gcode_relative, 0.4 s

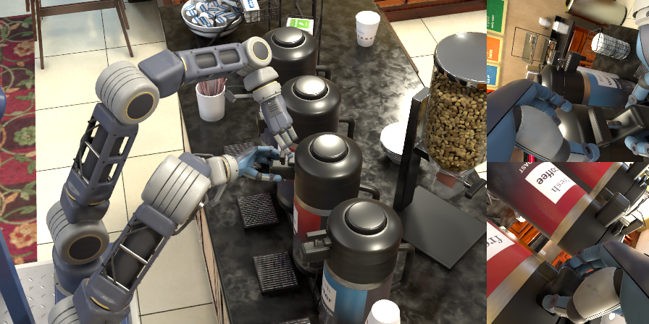R 669 215 344, 90 -34 -26, 36 93 0, 28, tips 14 20 104, 19 60 105, 4 61 105, -10 61 102. L 686 206 431, 37 -11 -92, 1 99 -11, 34, tips 13 -7 105, 13 -71 105, 5 -36 62, -8 -34 55. Camera 367 -1019 1614, 13 70 -70, 98 -19 -2

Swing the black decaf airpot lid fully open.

T1 G91 G1 X0.0 Y0.0 Z0.0 A0.0 B0.0 C0.0 S13.3
T2 G91 G1 X5.1 Y0.1 Z-5.2 A5.1 B-2.8 C-14.8 S33.6
